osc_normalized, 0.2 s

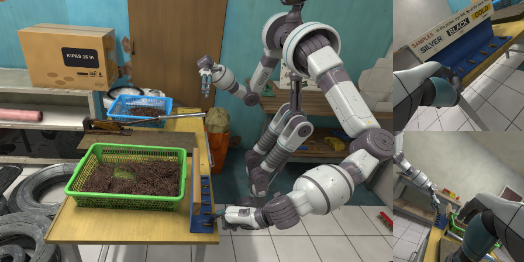R 461 -30 246, 2 57 -82, 16 81 57, 86, tips 22 4 153, 30 111 155, 6 111 155. L 409 719 8, 9 -12 -99, -94 31 -12, 0, tips 45 -96 117, 40 -136 150, 7 -50 80. Base. Camera 634 1310 816, -8 -85 -53, -100 5 8

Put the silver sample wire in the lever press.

[0.000, 0.000, 0.000, 0.000, 0.000, 0.000, -0.46, 0.000, 0.000, 0.000, 0.000, 0.000, 0.000, 0.000, 0.000, 0.000, 0.000, -0.001, 0.004, 0.000, 0.000, 0.000, 1.00, 0.000, 0.000, 0.000, 0.000, 0.000, 0.000, 0.000, 0.000, 0.000, 0.000, 0.000, 0.000]
